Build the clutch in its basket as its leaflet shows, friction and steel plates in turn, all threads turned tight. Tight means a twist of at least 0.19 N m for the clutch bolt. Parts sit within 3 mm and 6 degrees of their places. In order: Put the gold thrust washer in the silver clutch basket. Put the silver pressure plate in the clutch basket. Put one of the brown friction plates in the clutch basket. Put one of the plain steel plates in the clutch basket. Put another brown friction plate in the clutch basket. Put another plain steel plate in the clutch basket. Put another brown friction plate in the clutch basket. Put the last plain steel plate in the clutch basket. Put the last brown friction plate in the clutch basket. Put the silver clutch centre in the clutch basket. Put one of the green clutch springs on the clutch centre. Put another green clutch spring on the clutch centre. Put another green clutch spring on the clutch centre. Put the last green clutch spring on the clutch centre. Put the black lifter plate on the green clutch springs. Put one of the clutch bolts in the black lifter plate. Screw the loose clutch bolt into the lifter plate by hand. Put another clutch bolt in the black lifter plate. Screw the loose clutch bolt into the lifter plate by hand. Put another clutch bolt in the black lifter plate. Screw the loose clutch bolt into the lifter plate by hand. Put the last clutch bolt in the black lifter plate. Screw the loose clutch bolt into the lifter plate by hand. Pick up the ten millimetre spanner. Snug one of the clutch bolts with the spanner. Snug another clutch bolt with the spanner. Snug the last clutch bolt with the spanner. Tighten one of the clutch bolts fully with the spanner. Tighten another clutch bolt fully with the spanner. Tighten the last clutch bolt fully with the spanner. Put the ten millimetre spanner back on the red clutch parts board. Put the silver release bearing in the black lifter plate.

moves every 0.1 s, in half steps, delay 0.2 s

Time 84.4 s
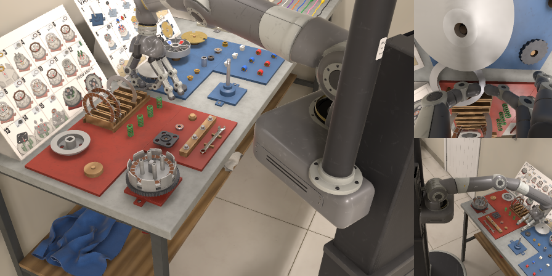C538 R449709579494597475590494458005t500484658i530608669m500512660r470608669e499610516

R501500498500498500500
R501496496500494500500
R497494493500492500500
R496492492500490500500
R496490492500490500500
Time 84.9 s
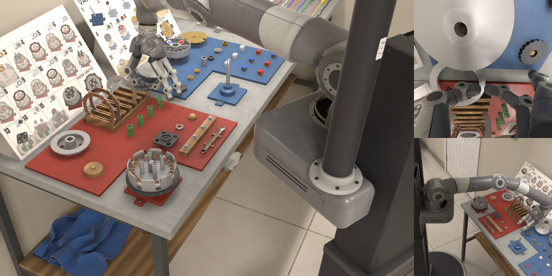C538 R449709579495596474591494459005t500484658i530602673m500512660r470602673e499610516

R496488492500490500500
R497488493500492500500
R498486496500494500500
R497484498500496500500
R498486499500496500500
